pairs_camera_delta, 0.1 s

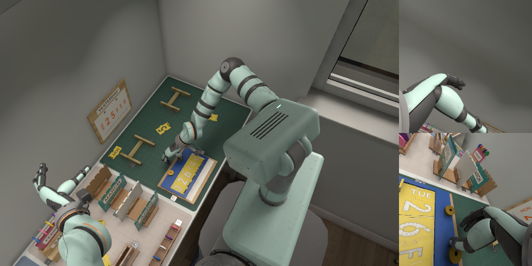R -116 121 1315, 0 55 83, -96 24 -16, 28, tips 22 18 104, 20 59 105, 6 59 105. L -304 81 678, 1 -64 76, 100 2 0, 81, tips 13 10 103, 18 -89 104, 3 -89 105. Base. Camera 1196, 0 -55 -83

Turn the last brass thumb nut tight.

R: position x=+0 y=-14 z=+10 rotation rx=+0.3 ry=-0.2 rz=+0.0 grip=-4 thumb thumb_x=-9 thumb_y=+5 thumb_z=-1 index index_x=+0 index_y=+0 index_z=+0 middle middle_x=+0 middle_y=+0 middle_z=+0 | L: position x=-1 y=+0 z=+1 rotation rx=-0.1 ry=+0.0 rz=+0.0 | base forward=+0 left=+0 turn_left=+0.0
